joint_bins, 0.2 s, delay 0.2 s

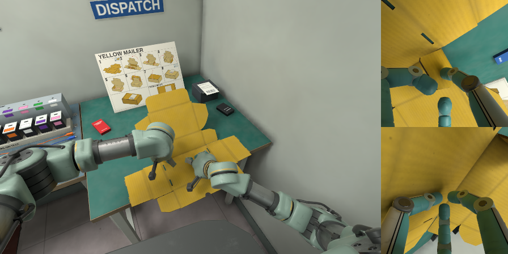R joints 15 33 -39 120 27 -83 67, 514 -176 823, 76 11 -64, 64 9 76, 11, tips 0 -12 145, 12 7 147, -12 7 147. L joints 73 7 -94 92 73 -100 33, 554 -48 866, 50 -2 -87, -3 100 -4, 10, tips 0 1 147, 17 -9 108, -17 -9 108. Torso joints 392. Base. Head -18 44. Camera 101 -25 1431, 69 -22 -69, -31 -95 0

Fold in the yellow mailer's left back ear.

128 128 128 128 128 128 128 52 128 128 128 128 128 128 128 128 128 127 125 128 121 126 131 124 20 128 128 128 128 128 128 128 128 128 128 128 128 128 128 128
